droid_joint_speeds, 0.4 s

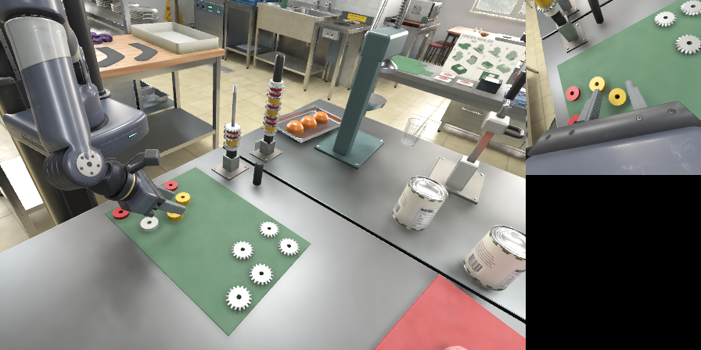R joints 31 51 93 55 59 42, 496 -76 45, 27 66 -70, 92 -38 0, 46. Torso joints 495. Base. Camera 859 -420 512, -32 73 -61, 87 48 11

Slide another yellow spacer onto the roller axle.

[0.01, 0.02, -0.02, -0.02, 0.00, 0.00, 0.58, 0.000, 0.000, 0.000, 0.000]
